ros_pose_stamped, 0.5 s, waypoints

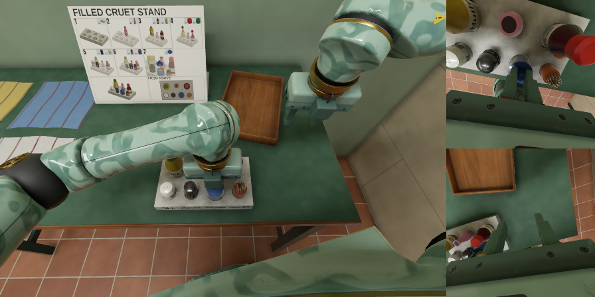R 391 -263 999, 20 -7 -98, -33 -95 0, 50. L 342 -50 887, 0 0 -100, -24 -97 0, 13. Base. Head -15 56. Camera 148 -19 1327, 54 -14 -83, -26 -97 0
right_pose: {position: {x: 0.3911, y: -0.2635, z: 0.9990}, orientation: {x: 0.981, y: -0.164, z: 0.103, w: 0.019}}
right_gripper: {position: 0.0501}
left_pose: {position: {x: 0.3419, y: -0.0496, z: 0.8874}, orientation: {x: -0.992, y: 0.123, z: -0.001, w: 0.000}}
left_gripper: {position: 0.0129}
base: {forward: 0.0000, left: 0.0000, turn_left: 0.000}
head: {pan: -0.262, tilt: 0.977}

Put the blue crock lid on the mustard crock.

right_pose: {position: {x: 0.3911, y: -0.2634, z: 0.9990}, orientation: {x: 0.981, y: -0.164, z: 0.103, w: 0.019}}
left_pose: {position: {x: 0.3417, y: -0.0498, z: 0.8810}, orientation: {x: -0.992, y: 0.123, z: -0.001, w: 0.000}}
left_gripper: {position: 0.0096}
